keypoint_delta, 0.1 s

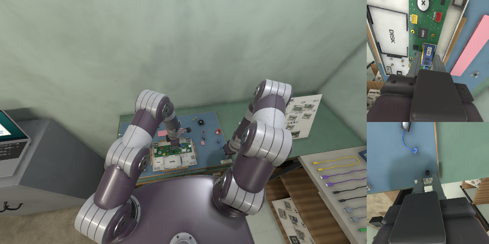R 270 797 321, 0 100 0, 99 0 16, 24. L -53 799 392, 0 100 1, -15 -1 99, 33. Base. Camera 850, 0 81 58, 100 0 0

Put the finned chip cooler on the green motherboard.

R500500500 L495492501500500500499499500 B500500500
